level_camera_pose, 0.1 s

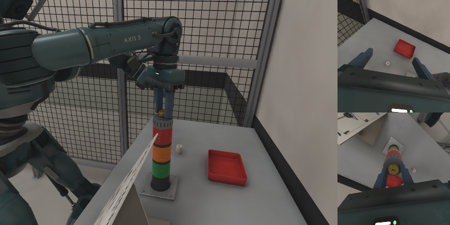R -6 187 493, 0 100 0, -60 0 80, 35. L 3 181 677, 81 58 10, 11 1 -99, 110. Base. Camera 1217, 2 36 93, 100 -5 0
R498547373500600500440500580035 L501545419581558510511501401110 B500500500

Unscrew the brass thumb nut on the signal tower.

R498547373500600500484500599035
